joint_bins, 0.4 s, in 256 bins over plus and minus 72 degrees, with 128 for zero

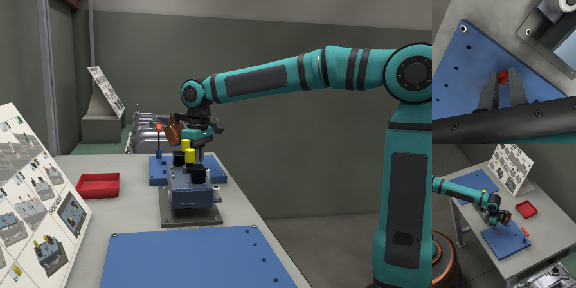R joints 26 -2 105 0 77 -1, 575 -248 929, 0 0 -100, 42 91 0, 16. Camera 450 753 1241, 7 -97 -23, -100 -8 3

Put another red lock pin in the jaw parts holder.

128 128 129 128 127 128 0
